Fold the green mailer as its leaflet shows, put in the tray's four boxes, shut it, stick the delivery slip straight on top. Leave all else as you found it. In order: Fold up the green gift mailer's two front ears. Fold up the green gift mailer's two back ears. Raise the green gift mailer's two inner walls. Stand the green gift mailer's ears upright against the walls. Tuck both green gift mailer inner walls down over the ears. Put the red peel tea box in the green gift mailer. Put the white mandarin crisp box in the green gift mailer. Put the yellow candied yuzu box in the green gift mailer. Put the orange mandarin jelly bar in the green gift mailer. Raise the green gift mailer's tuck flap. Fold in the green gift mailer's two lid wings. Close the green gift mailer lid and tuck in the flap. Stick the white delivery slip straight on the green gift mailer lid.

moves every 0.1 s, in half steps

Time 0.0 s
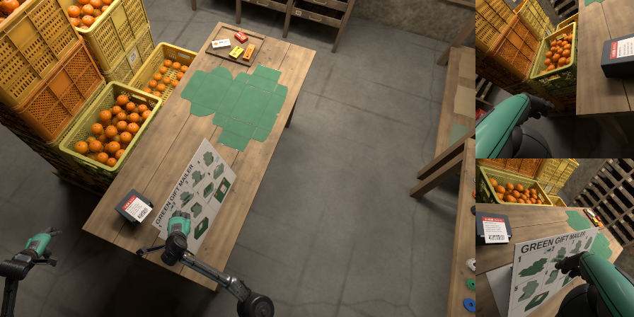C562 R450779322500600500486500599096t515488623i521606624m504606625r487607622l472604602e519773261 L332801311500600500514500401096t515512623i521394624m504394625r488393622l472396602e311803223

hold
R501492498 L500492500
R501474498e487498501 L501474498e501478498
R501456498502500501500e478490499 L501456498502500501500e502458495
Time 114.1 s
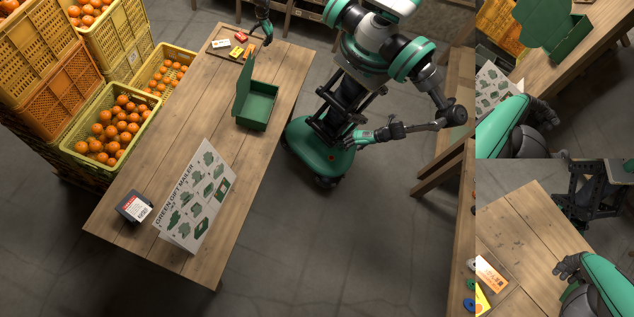C562 R528787583453588509586548481076t515501624i521592626m504592626r487593621l473593608e582722641 L639809433493599492594504467035t515478624i521428625m504428626r488427622l472425609e740780456

R502492505505536513500t500501500r500499500 L585500545517470486500
R502492505503536512500m500499500 L556498532511480490500
R502492505501536513500
R501494507501536513500 L502500501
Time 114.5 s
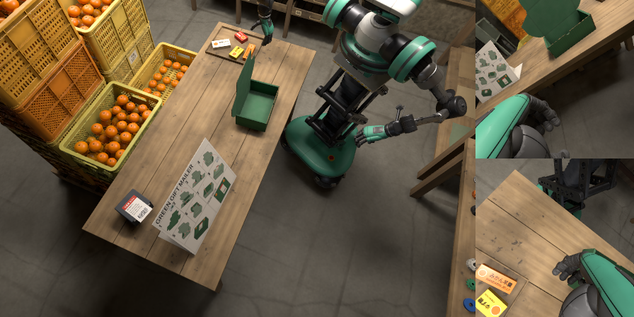C562 R529785585449582524573557461075t515502624i521592626m504591626r487592621l473593608e585719642 L651809440499600499598500481035t515478624i521428625m504428626r488427622l472425609e745784469

R501496507499536513500
R501496512498536514500
R501496513496534514500l499500500
R500498515494534513500i500499500
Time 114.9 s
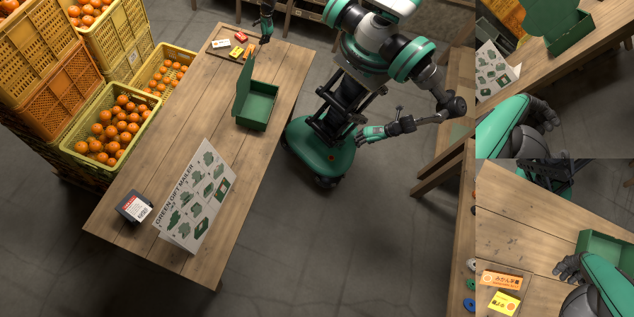C562 R529784588449578537554562444074t515502624i521592626m504591626r487592621l473593608e590715643 L651809439500600499598500481035t515478624i521428625m504428626r488427622l472425609e745783469

R500500515494536513500
R499502517494536513500l500501500
R498504519492534514500t500501500
R496506523490534513500
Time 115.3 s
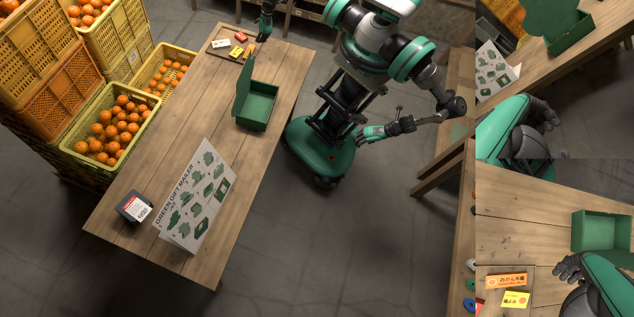C562 R529785592453575546531563429074t515502624i521591626m504591626r487592621l472593608e595711643 L651809439500600499598500481035t515478624i521428625m504428626r488427622l472425609e745783469

R496508524488534512500
R492510527487534509500
R491512529487534509500t500501500
R490514531485534509500e527486499
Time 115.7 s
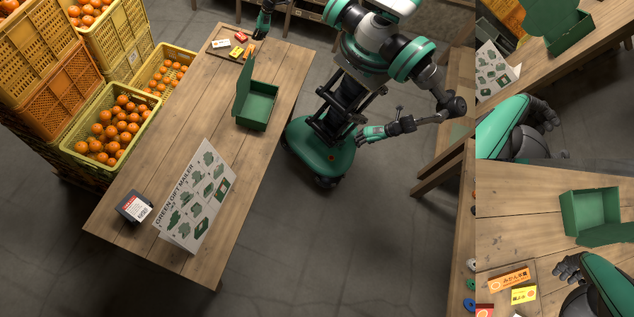C562 R527787598460576551507558419073t515503624i521591626m504591626r487592621l472593608e601709644 L651809439500600499598500481035t515478624i521428625m504428626r488427622l472425609e745783469

R490516533485534509500
R488520536483534508500
R487522538481532507500
R486524540480532506500 L500500500
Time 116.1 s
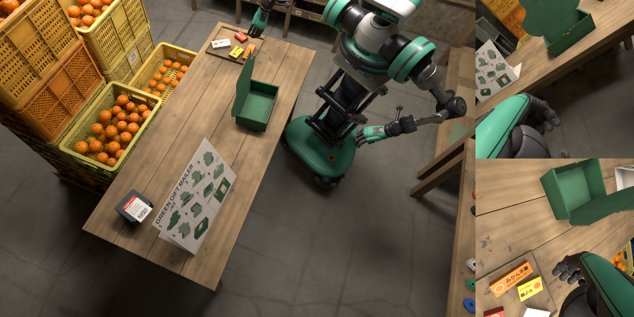C562 R525791605468581550483547413073t515503624i521591626m504591626r487592621l472593608e606707644 L651809439500600499598500481035t515478624i521428625m504428626r488427622l472425609e745784469

R486528542480532504500
R482530545479532504500
R481532546477532503500
R478534549478530501500
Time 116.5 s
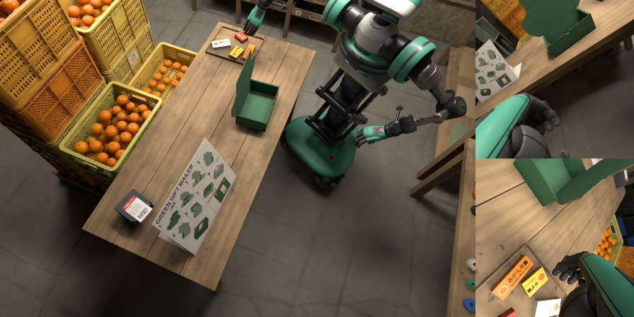C562 R522798614477588543461532414073t515503624i521591626m504591626r487592621l472593608e608710646 L651809439500600499598500481035t515478624i521428625m504428626r488427622l472425609e745784469

R477538551478530501500
R477540551476528500500
R476542553475528497500
R474544556474528495500
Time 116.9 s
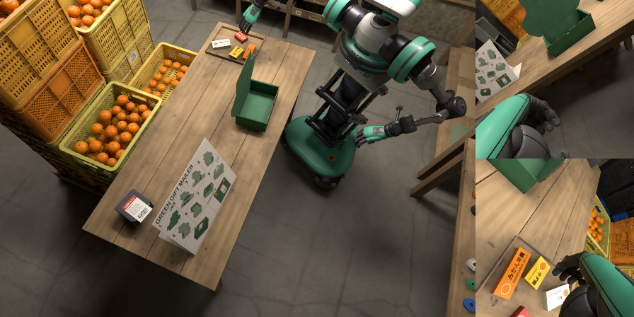C562 R517807624486594530444517419073t515503624i521591626m504591626r487592621l472593608e607718650 L651809439500600499598500481035t515478624i521428625m504428626r488427622l472425609e745784469

R472546557474528495500
R472548557474526495500
R473550560475526493500
R472554562474526490500
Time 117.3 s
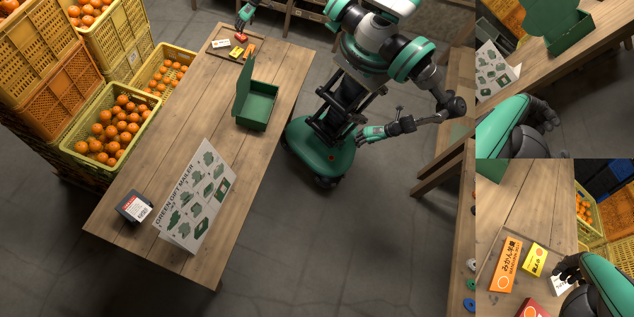C562 R512817636495599512429505430073t515503624i521591626m504591626r487592621l472593608e604730653 L651809439500600499598500481035t515478624i521428625m504428626r488427622l472425609e745784469

R472552557474522490500
R481532537483514494500
hold
hold
